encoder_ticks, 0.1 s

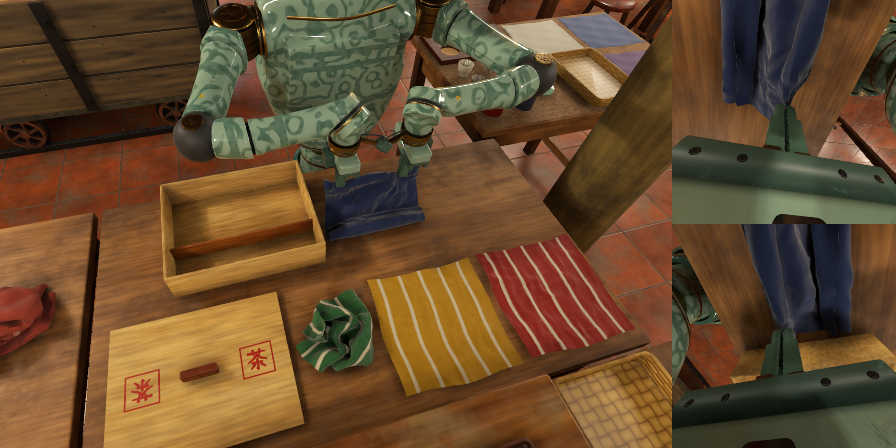R joints 92 27 -87 119 126 -114 39, 374 -70 108, -10 0 -99, 99 -1 -10, 2. L joints 94 32 -89 120 126 -110 33, 381 93 107, -11 -1 -99, -99 0 11, 2. Torso joints 269. Base. Camera 1003 -285 813, -57 19 -80, 28 96 3
3093,2356,1057,3399,3482,755,2496,2,3119,2409,1030,3409,3478,802,2425,2,269,0,0,2048

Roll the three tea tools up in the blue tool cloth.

3104,2351,1065,3349,3512,744,2458,2,3132,2400,1034,3354,3517,787,2388,2,269,0,0,2048
